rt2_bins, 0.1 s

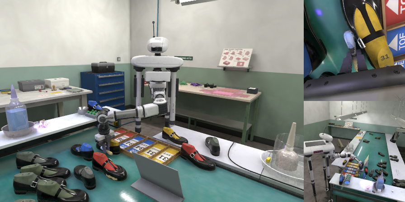R 664 -364 731, -5 5 -100, -66 74 7, 14. Base. Camera 1774 -180 1326, -97 8 -24, 8 100 2

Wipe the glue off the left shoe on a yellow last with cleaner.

0 134 138 128 128 128 128 254 128 128 128
